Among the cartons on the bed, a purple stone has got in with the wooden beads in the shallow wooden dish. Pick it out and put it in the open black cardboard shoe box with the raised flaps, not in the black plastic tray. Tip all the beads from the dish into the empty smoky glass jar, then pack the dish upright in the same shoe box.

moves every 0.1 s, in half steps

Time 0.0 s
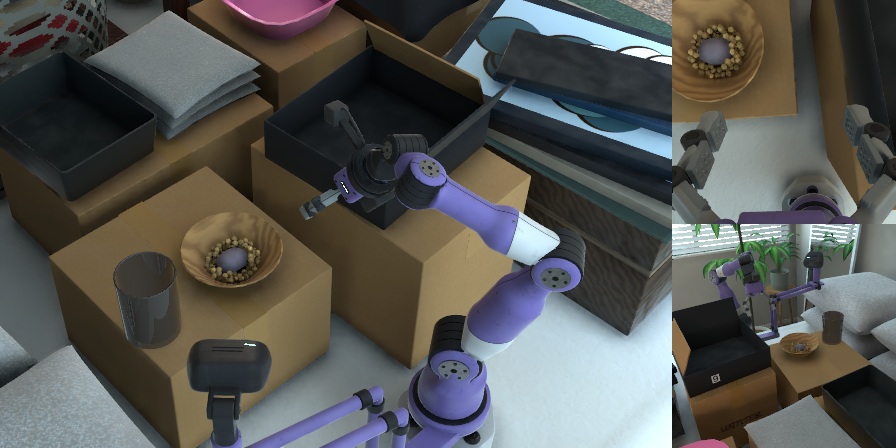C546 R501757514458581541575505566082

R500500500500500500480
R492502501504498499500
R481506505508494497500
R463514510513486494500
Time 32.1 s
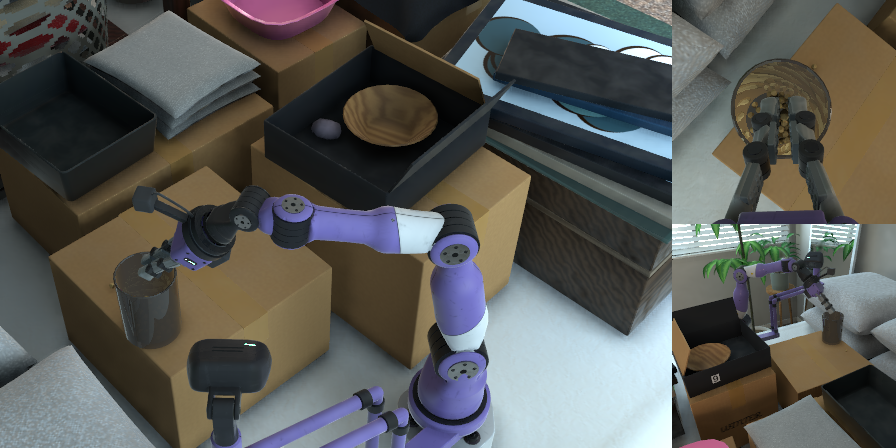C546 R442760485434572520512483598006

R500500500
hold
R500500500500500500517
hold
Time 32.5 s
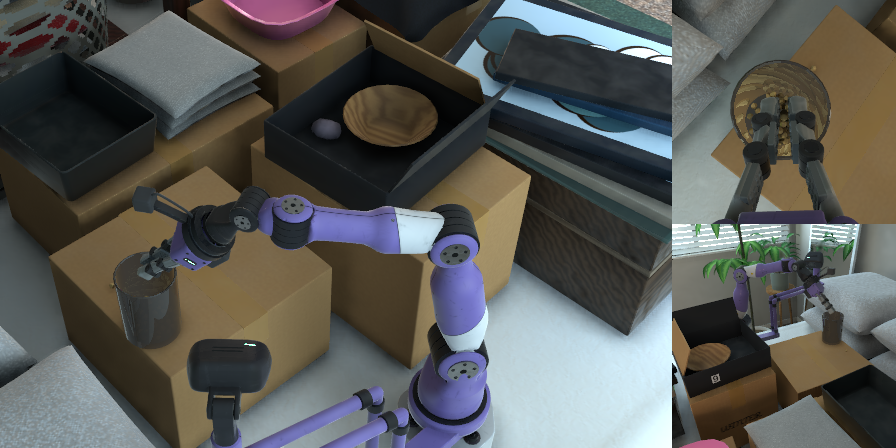C546 R442760486434572521512483598006

hold
hold
hold
hold
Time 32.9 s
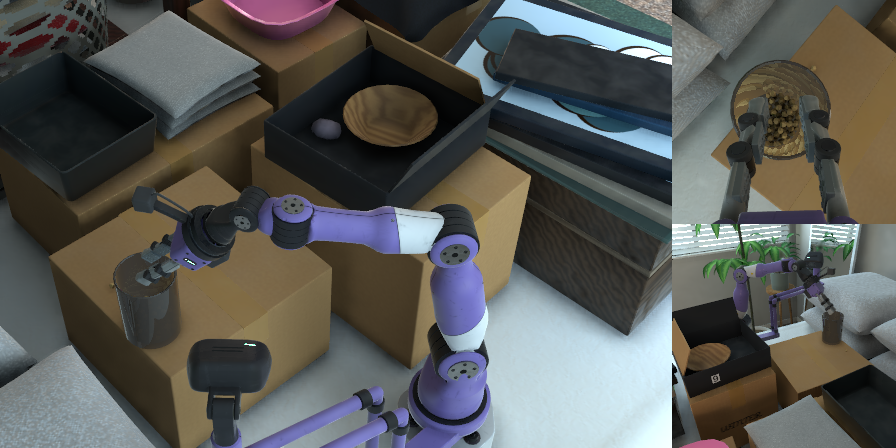C546 R442760486434572521512483598023

hold
hold
hold
R498498502
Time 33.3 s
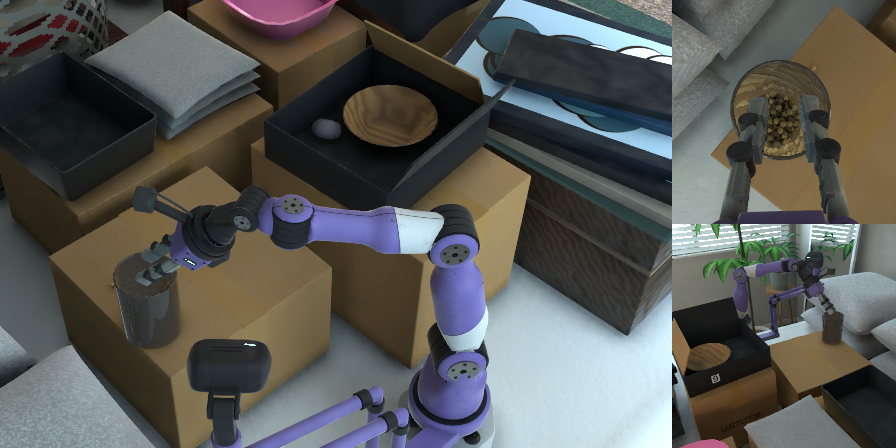C546 R442760486434572521512483598023

R493490507498496502500
R484480513497490505500
R469468519499478506500
R460460527504468510500
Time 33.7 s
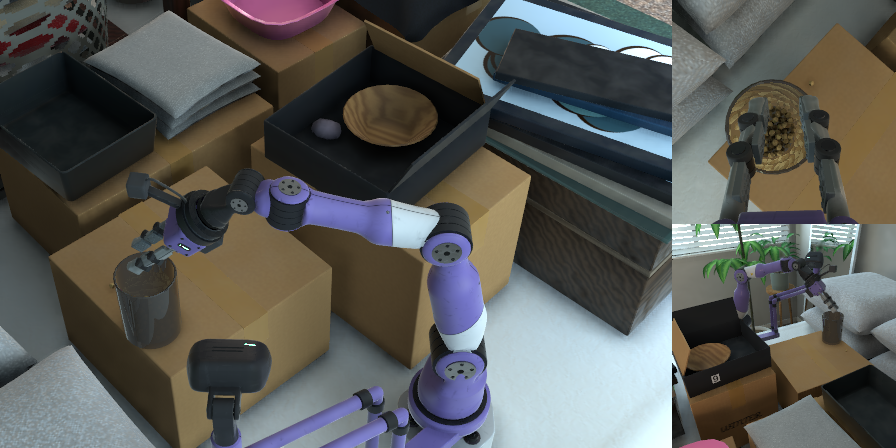C546 R438756488430570514503484599023

R462460529510464511500
R466466526516460510500
R470476525520458511500
R472484525522458512500
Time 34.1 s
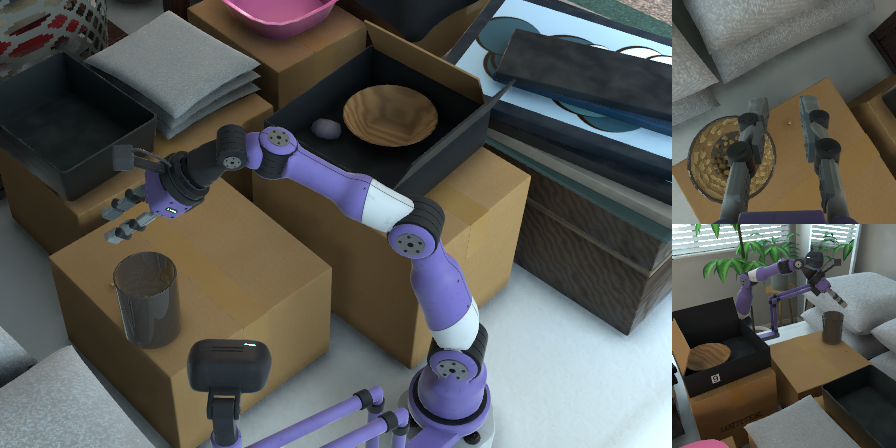C546 R430749494424565499476473593023

R474492525520460513500
R476502524516462513500
R480518524504470513500
R484534523491480510500
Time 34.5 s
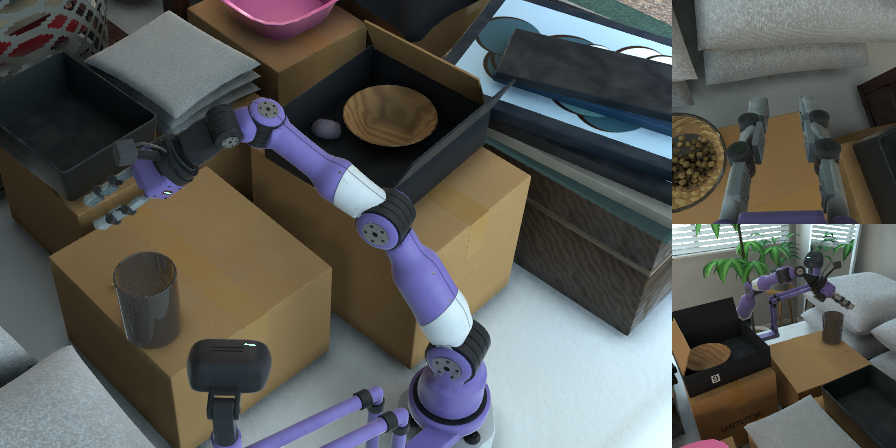C546 R425749500420558484455460580023

R491552520476494504500
R498566514464506500500
R504578512461510496500
R510584511463510494500
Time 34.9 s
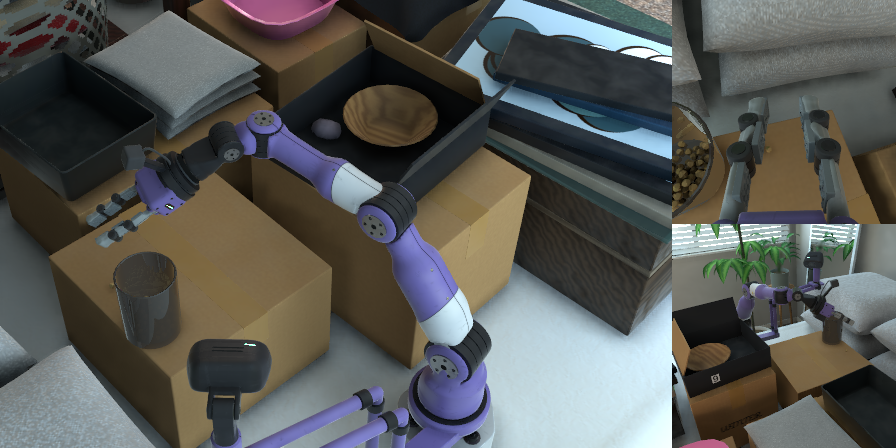C546 R424764503419551471456479587023

R512586510469508495500
R512582508477506496500
R509562505483502497500
R507540503489500498500
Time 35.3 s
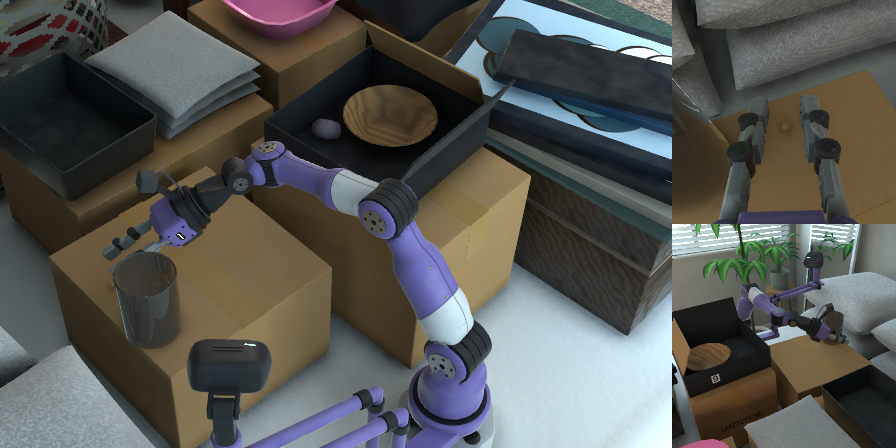C546 R427781505419547465460498591023

R502520502
R500506500500500498500
hold
hold
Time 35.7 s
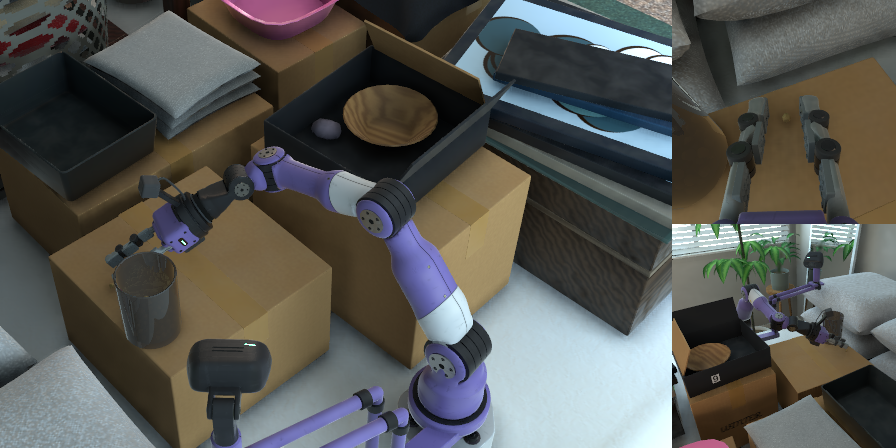C546 R427783505419547464460500592023

R498506498500500500494
R495512497
R491518497
R489524498
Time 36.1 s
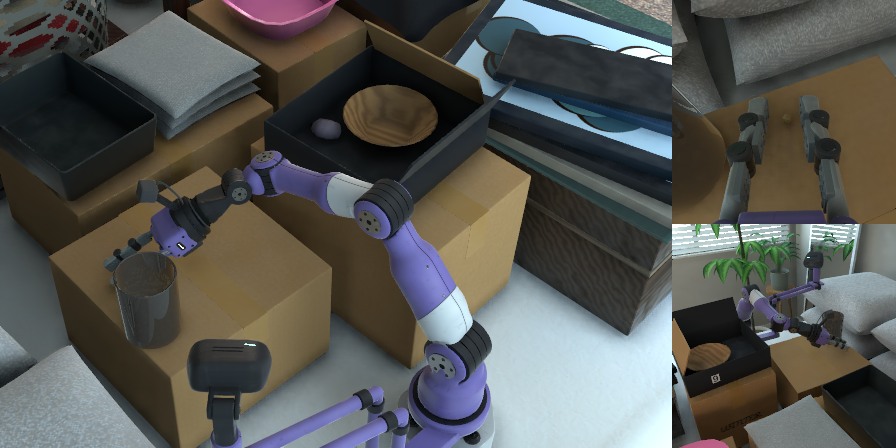C546 R426786505419547464460500591022

R493524497
R498518498
R498510500
R500506500
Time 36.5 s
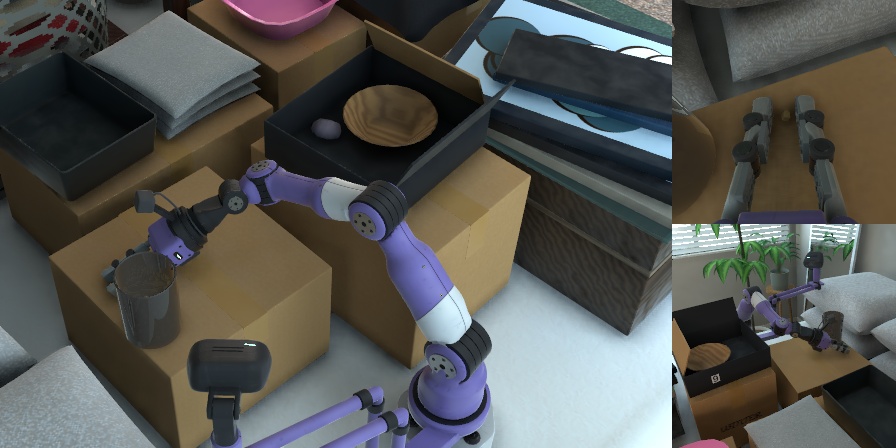C546 R425790505419547464460500591017

hold
R500502500
R500502500500500500491
hold
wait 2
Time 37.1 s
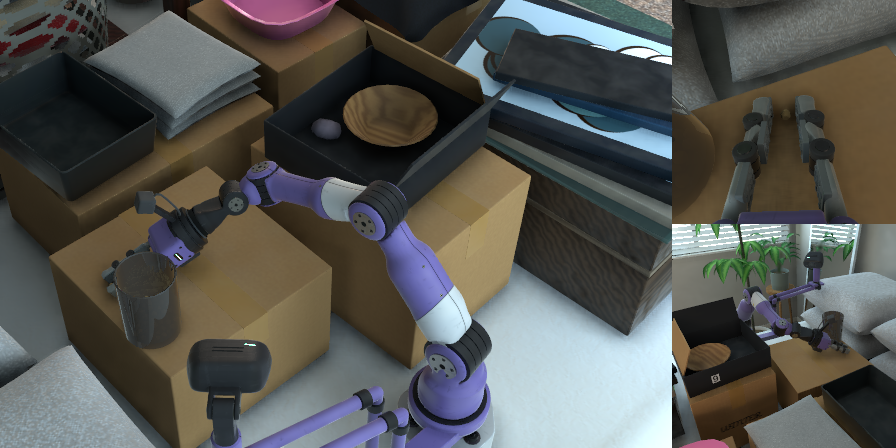C546 R425790505419546464460500591015

hold
hold
hold
hold
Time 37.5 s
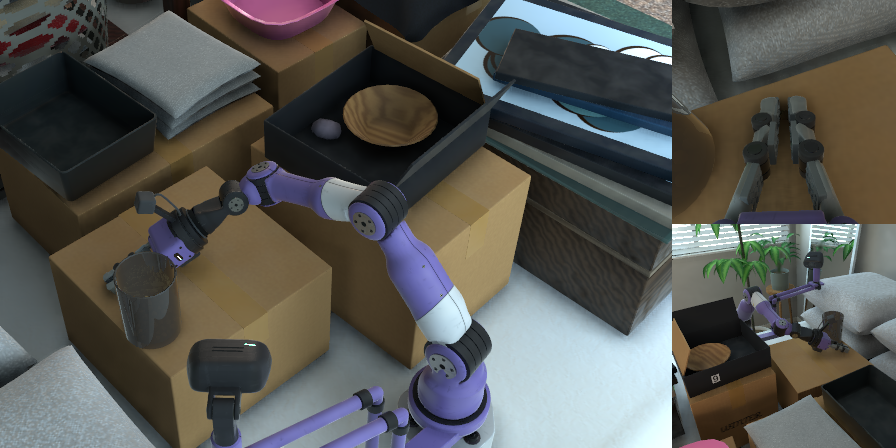C546 R425790505419546464460500591006

hold
hold
hold
hold
hold
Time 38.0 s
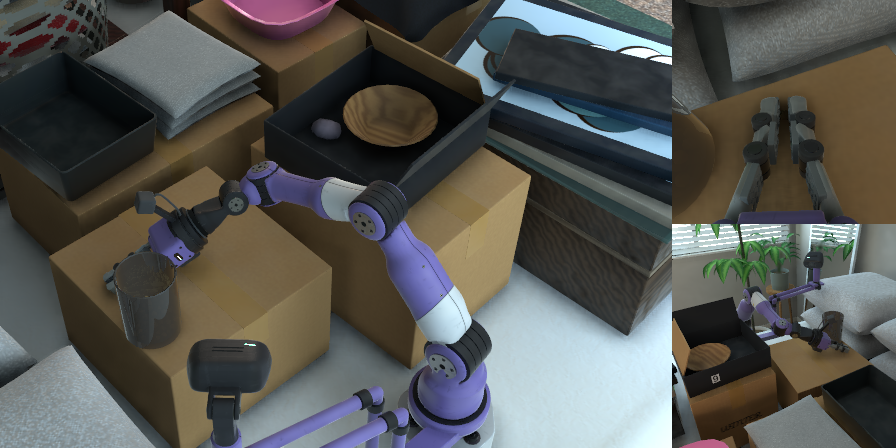C546 R425790505419547464460500591006

R496486503
R494468503502500500500
R492444499506496501500
R489422496511492504500
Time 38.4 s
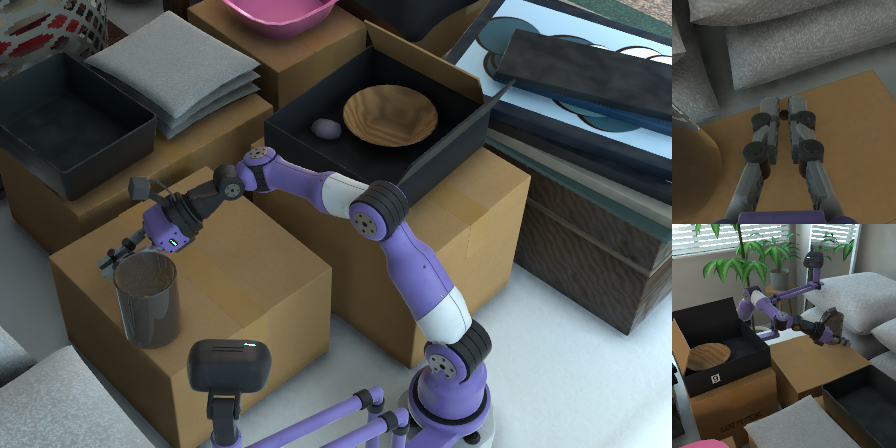C546 R423781505420547464458497591006

R489412494520488509500
R492410487526486512500
R505416479524484512500
R522428472520486511500
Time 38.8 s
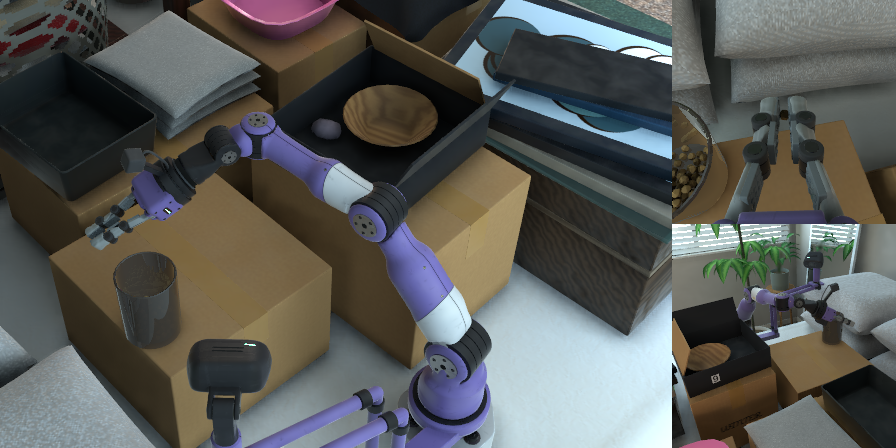C546 R424762501420548464449477583006

R542450461507494505500
R559472452494502499500
R567494450485508494500
R567512454480510491500
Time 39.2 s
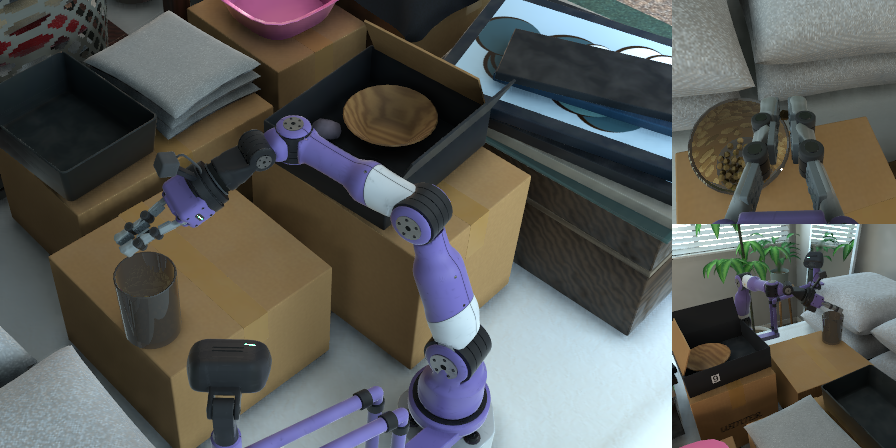C546 R437757491419546464451482586006

R553518465482508491500
R535514478488504492500
R516508489493502495500
R506504497498500498500
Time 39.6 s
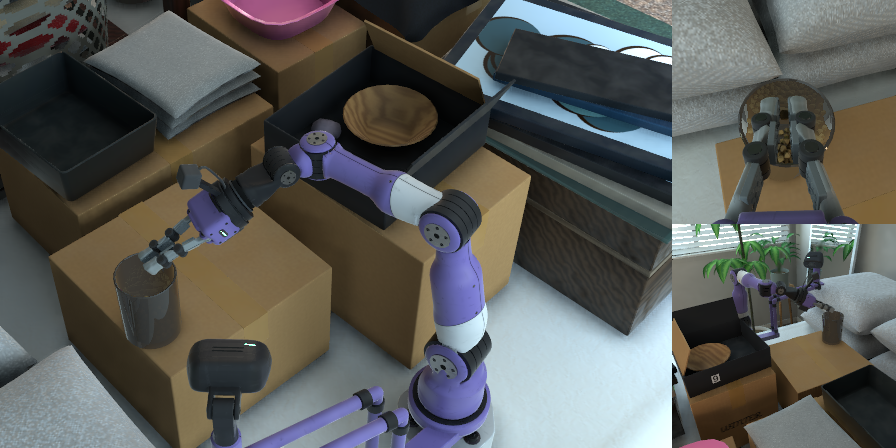C546 R443759487420547463454491588006

hold
hold
R498500500500500500517
hold
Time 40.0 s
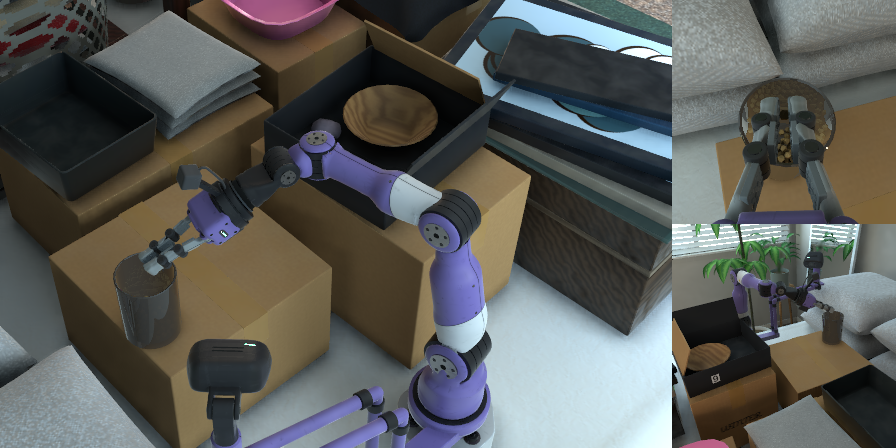C546 R443759487420547463454491588006

hold
hold
hold
hold
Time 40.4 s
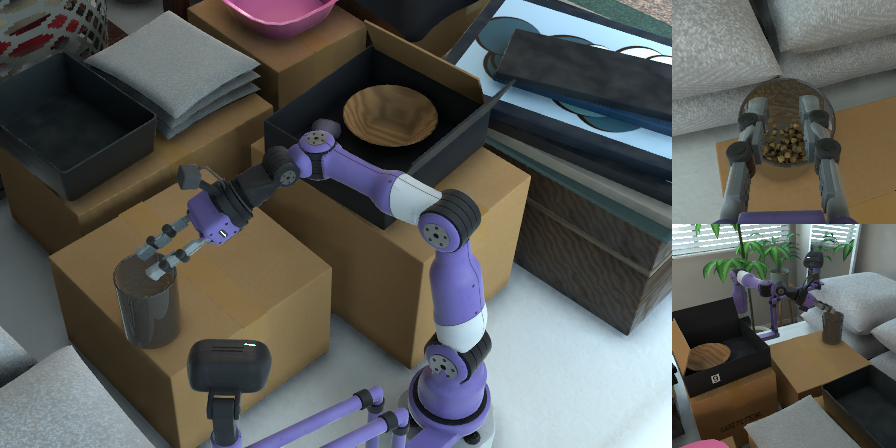C546 R443759487420547463454491588023

hold
hold
hold
hold
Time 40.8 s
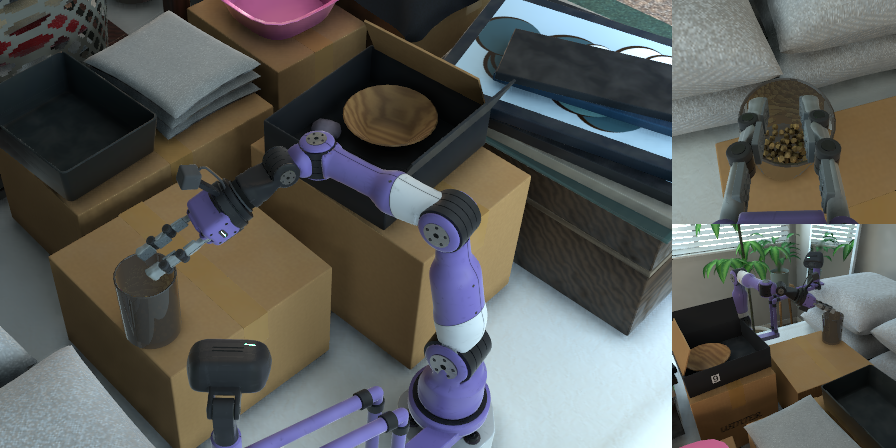C546 R443759487420547463454491588023

hold
R510496500502500500540
R521492503504498501540
R534484509507496503540
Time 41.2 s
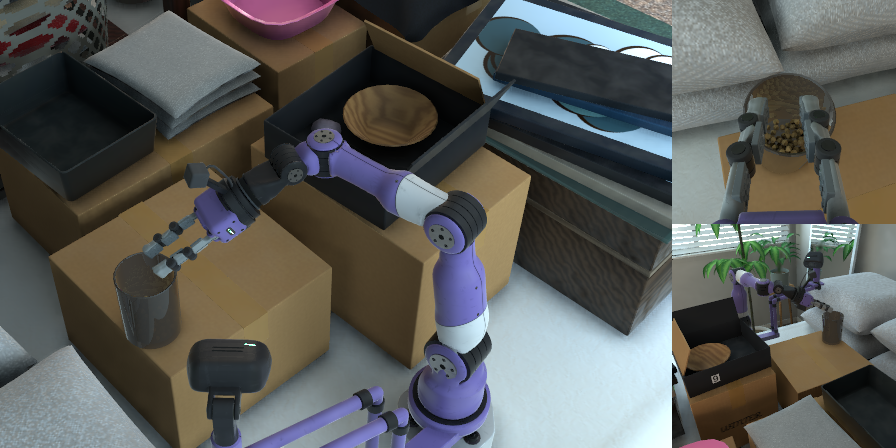C546 R446758487420547463453488587027

R546478511509494505540
R552476510509494505540
R550478510509494505525
R538484508509494503500
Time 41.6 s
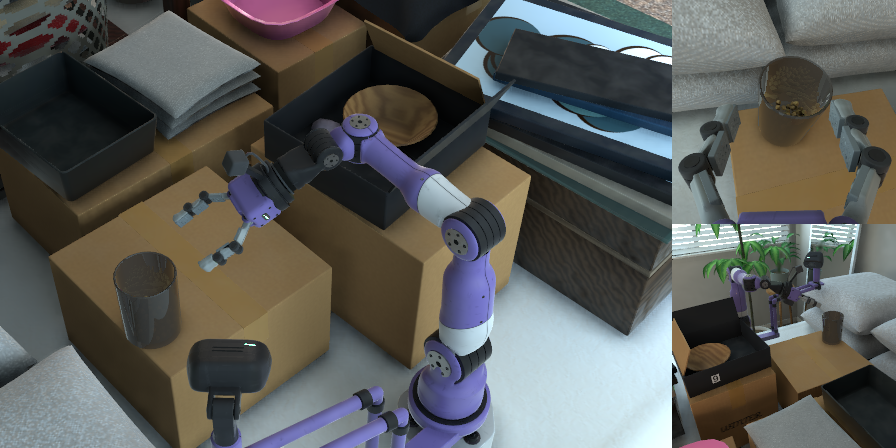C546 R458753490419546463450480584072

R523490504506496501500
R511496502
hold
hold
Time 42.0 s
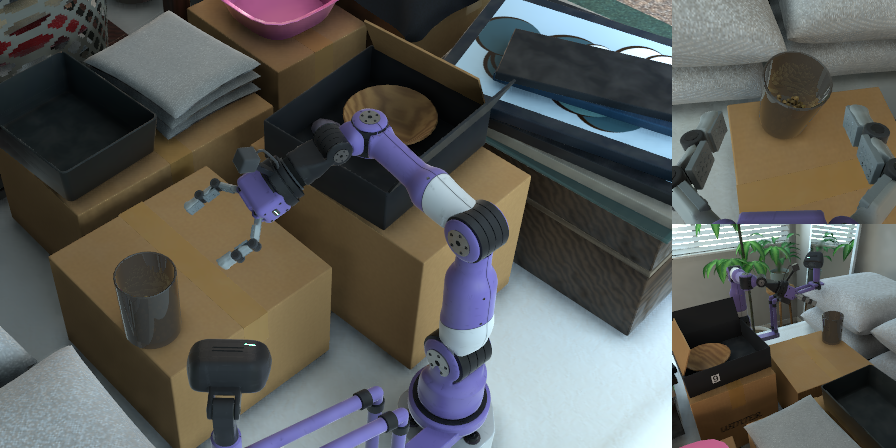C546 R460752490420547463449479583082

hold
hold
hold
hold
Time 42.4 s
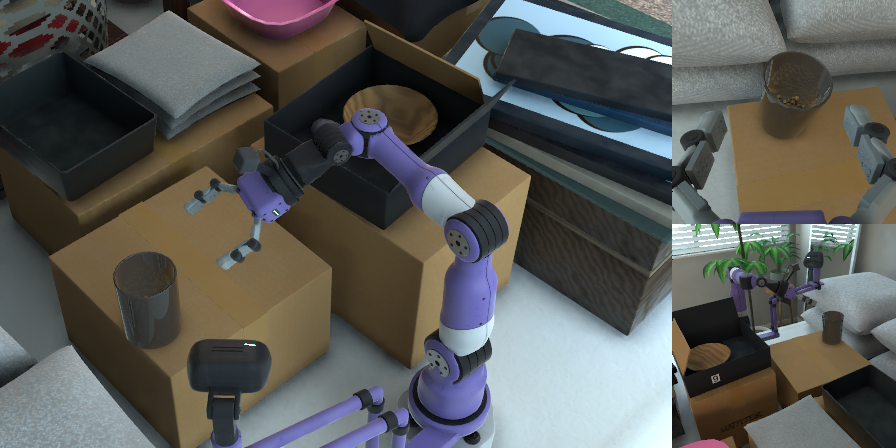C546 R460752490420547463449479583082

hold
hold
hold
hold
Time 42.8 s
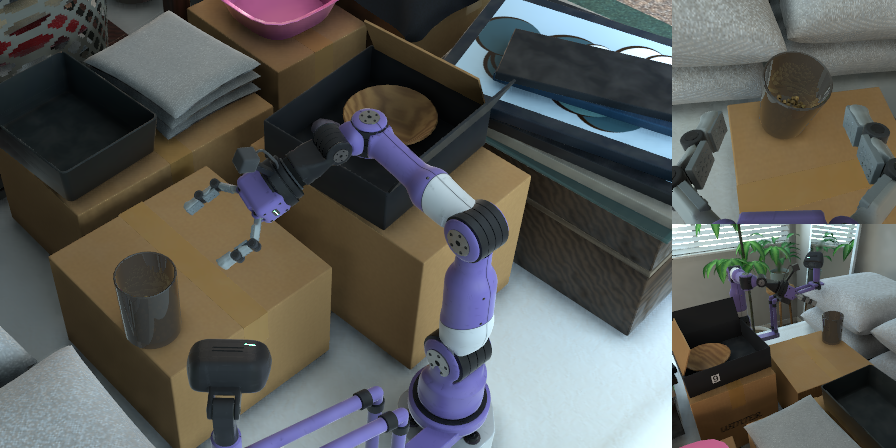C546 R460752490420547463449479583082

done
